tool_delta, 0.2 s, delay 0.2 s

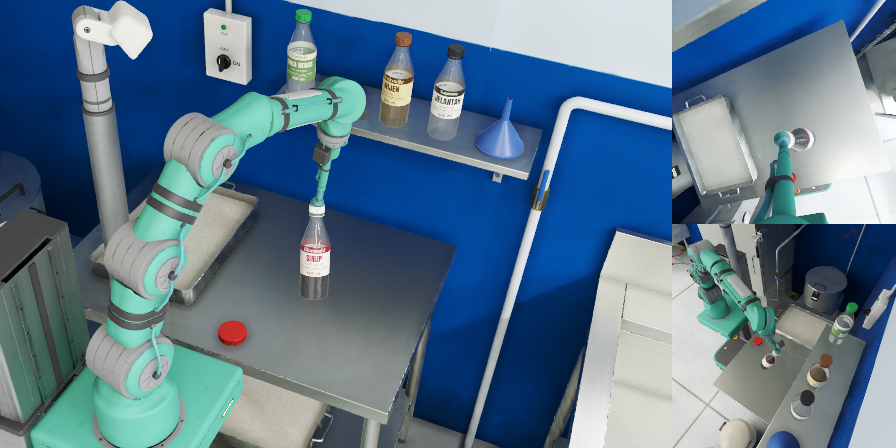R 30 1115 1415, -10 99 13, 85 15 -51, 40. Camera 1365, 4 64 77, 100 -6 0

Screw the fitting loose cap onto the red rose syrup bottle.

R499492501484490470500
